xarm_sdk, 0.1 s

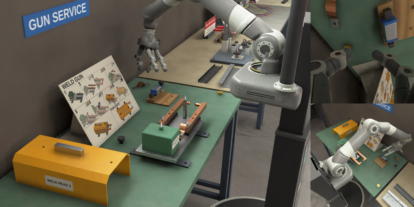R 714 -79 148, 1 26 -97, -96 28 7, 39, tips 0 -32 176, 30 124 157, 0 30 178, -30 123 158. Base. Camera -301 1595 851, 45 -79 -42, -87 -49 0
arm.set_servo_cartesian([713.8, -79.4, 147.7, 175.9, 14.6, -107.4])
arm.set_gripper_position(217)
arm.move_thumb(0.0, -32.2, 176.1)
arm.move_index(30.3, 124.3, 157.2)
arm.move_middle(0.0, 29.9, 177.8)
arm.move_ring(-30.3, 123.3, 158.3)
base.move(0.0, 0.0, 0.0)

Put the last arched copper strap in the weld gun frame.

arm.set_servo_cartesian([750.2, -119.4, 117.9, 176.8, 10.6, -109.5])
arm.set_gripper_position(220)
arm.move_thumb(0.0, -32.3, 176.0)
arm.move_index(30.3, 123.9, 157.4)
arm.move_middle(0.0, 30.5, 178.7)
arm.move_ring(-30.3, 125.7, 156.3)
